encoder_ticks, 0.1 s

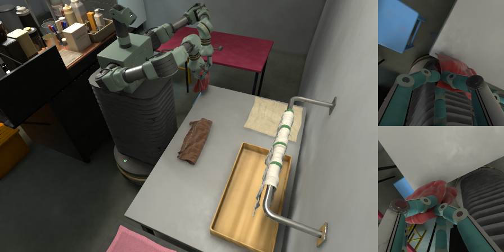R joints 116 0 -98 100 -98 85 43, 399 125 914, 11 14 -98, -85 -50 -16, 15, tips 0 -15 144, -10 -4 140, -16 10 143. L joints 115 59 -98 127 -105 100 6, 399 240 911, 11 -14 -98, 86 -49 16, 3, tips 0 9 145, 10 -5 143, -7 -6 145. Torso joints 210. Base. Camera 860 -952 1769, -31 61 -73, 91 41 -4
3365,2047,937,3187,938,3014,2535,15,0,-15,144,-10,-4,140,-16,10,143,3355,2721,931,3487,849,3187,2117,3,0,9,145,10,-5,143,-7,-6,145,210,0,0,2048

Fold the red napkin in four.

3368,2045,918,3142,925,3010,2493,11,0,-12,143,-11,-7,139,-13,8,142,3347,2703,928,3440,826,3170,2093,0,0,2,142,4,-2,140,1,0,139,210,0,0,2048
